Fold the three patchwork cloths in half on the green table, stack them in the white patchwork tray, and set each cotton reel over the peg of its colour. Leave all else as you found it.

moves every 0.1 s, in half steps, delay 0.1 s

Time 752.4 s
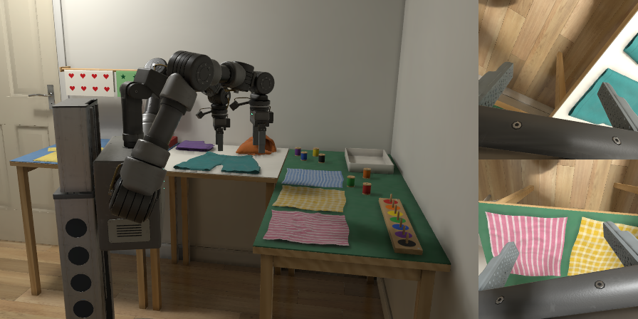C514 R517588615500600500487500599110e467521558 L479610711500600500487500599110e416534719

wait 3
Re504490498 Le502496507
R500502500e507482498 L500502500e503490511
Re510476498 Le505488515
Re511476497 Le505486515
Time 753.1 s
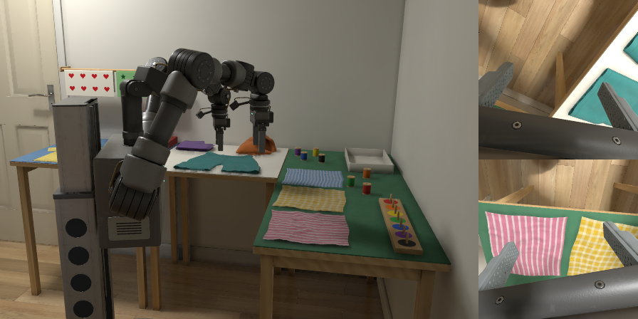C514 R517589615500600500487500599110e468519558 L479610711500600500487500599110e416533721

Re513472498 Le505484515
Re514468499 Le507480517
Re517466499 Le510480519
Re517464499 Le511478521
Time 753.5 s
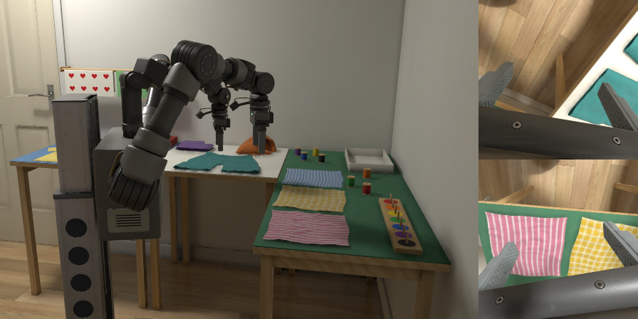C514 R517589615500600500487500599110e471513558 L479610711500600500487500599110e418529724

Re518462500 Le511478521
Re517462502 Le512476519
Re519464503 Le512476519
Re519464503 Le514478518
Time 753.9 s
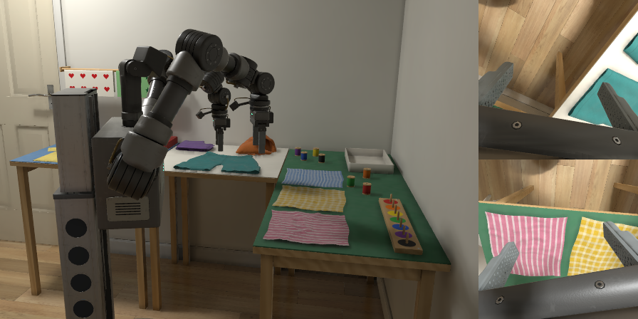C514 R517589615500600500487500599110e474506558 L479610711500600500487500599110e420525728

Re519466503 Le514478518
Re517466505 Le515478516
Re519468506 Le515476516
Re519466506 Le516476515
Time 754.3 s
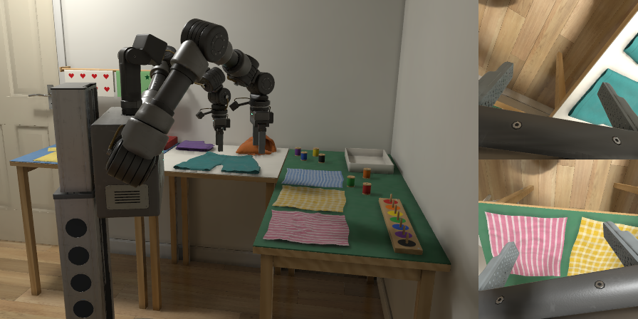C514 R517589615500600500487500599110e478500559 L479610711500600500487500599110e423520731

Re519468506 Le516476515
Re517470507 Le515478513
R500498500e514476505 L500498500e513482512
Re512480505 Le510486509
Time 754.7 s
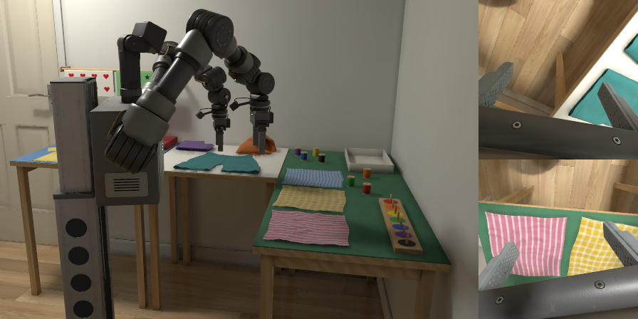C514 R517589615500600500487500599110e480495560 L479610711500600500487500599110e426517733

Re507484504 Le507490507
R499498499
Re504492501 L499498499e503494503
hold
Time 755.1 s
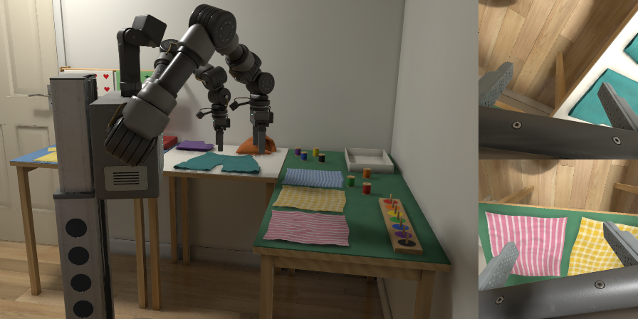C514 R517589615500600500487500599110e482492561 L479610711500600500487500599110e427515734

hold
hold
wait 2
R500496500
R500492500e500494500 L501500499e504496501
